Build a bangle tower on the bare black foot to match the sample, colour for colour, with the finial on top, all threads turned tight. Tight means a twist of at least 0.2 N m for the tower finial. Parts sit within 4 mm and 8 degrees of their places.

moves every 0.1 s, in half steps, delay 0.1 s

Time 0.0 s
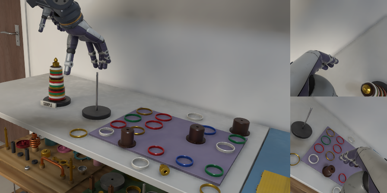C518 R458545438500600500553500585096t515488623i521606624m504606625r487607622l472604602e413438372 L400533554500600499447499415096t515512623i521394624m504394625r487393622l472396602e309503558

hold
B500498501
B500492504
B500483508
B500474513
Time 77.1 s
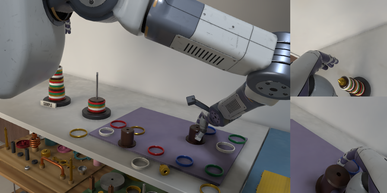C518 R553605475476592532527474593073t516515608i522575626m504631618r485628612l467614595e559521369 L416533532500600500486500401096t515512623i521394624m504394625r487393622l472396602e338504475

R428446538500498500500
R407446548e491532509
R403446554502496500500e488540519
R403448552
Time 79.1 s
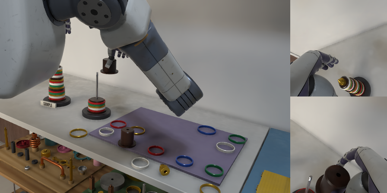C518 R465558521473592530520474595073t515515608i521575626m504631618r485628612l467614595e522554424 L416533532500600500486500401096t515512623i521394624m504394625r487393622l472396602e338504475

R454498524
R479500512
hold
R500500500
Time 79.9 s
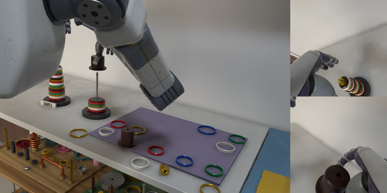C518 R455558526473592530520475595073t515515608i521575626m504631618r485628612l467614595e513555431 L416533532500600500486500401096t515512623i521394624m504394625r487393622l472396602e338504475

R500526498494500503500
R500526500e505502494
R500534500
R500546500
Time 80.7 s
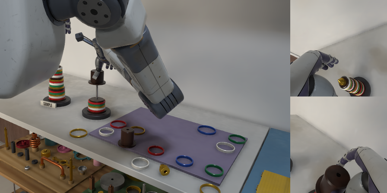C518 R455577526472592527520478595073t515515608i521575626m504631618r485628612l467614595e513560425 L416533532500600500486500401096t515512623i521394624m504394625r487393622l472396602e338504475

R500568500
R500564500
R500550500
R500532500
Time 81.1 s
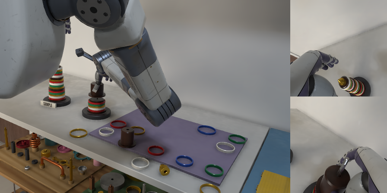C518 R455588526472592527520478595073t515515608i521575626m504631618r485628612l467614595e511563422 L416533532500600500486500401096t515512623i521394624m504394625r487393622l472396602e338504475

R500516500
hold
hold
hold
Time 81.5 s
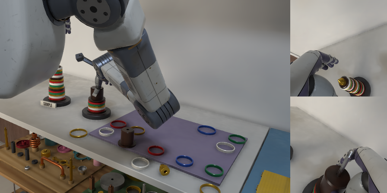C518 R455591526472592527520478595073t515515608i521575626m504631618r485628612l467614595e510564421 L416533532500600500486500401096t515512623i521394624m504394625r487393622l472396602e338504475

Rt500501500i500513500l500501499
Ri499513500
Ri499513500
Rt500500499i500512499
Ri501507500
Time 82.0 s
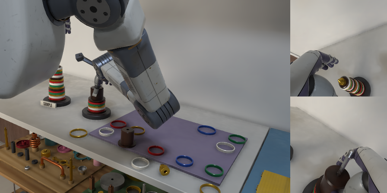C518 R455591526472592527520478595080t515515608i521590626m504631618r485628612l467614595e510564421 L416533532500600500486500401096t515512623i521394624m504394625r487393622l472396602e338504475

Ri501505500
hold
Ri500501500
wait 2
R520498498e522492498
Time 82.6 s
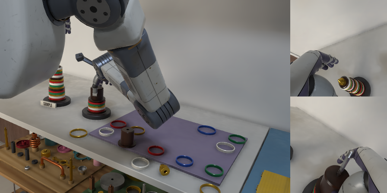C518 R455591526472592527520478595083t515515607i522595626m504631618r485628612l467614595e510564421 L416533532500600500486500401096t515512623i521394624m504394625r487393622l472396602e338504475

R541492494e539486491
R560476483498498500500e554482481
R559458469t500500501e557480473
R531442448498496498500e551484472
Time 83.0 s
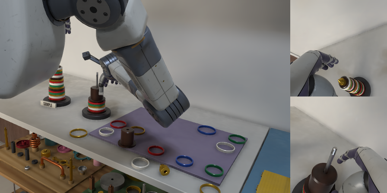C518 R464587523472592527519478596083t515515607i522595626m504631618r485628612l467614595e519561418 L416533533500600499486500401096t515512623i521394624m504394625r487393622l472396602e338504475

R492438429498496498500e534492475
R465460415498494498500e519506470
R458492408498494498500e510516459
R460532410496494498500e503524448
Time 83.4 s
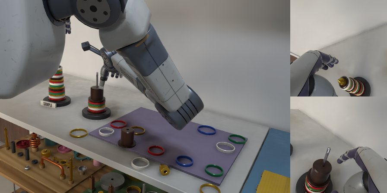C518 R462579510472593525516479596083t515515608i522595626m504631618r485628612l467614595e524560414 L416533532500600500486500401096t515512623i521394624m504394625r487393622l472396602e338504475

R463556418496496498500e497526444
R466572425498496498500
R466576425498496498500
R466578425498496498500
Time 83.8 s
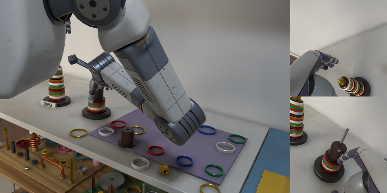C518 R454591492473594523513480597083t515515608i522595626m504631618r485628612l467614595e523567400 L416533532500600500486500401096t515512623i521394624m504394625r487393622l472396602e338504475

R466576427498494498500
R468570431
R473560441498496498500
R480546456e493508467
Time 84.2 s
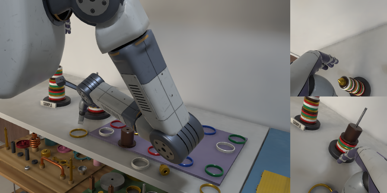C518 R448605479474594521510480598083t515515608i522595626m504631618r485628612l467614595e520571388 L416533532500600500486500401096t515512623i521394624m504394625r487393622l472396602e338504475

R487532471
R493516485
hold
R500500500
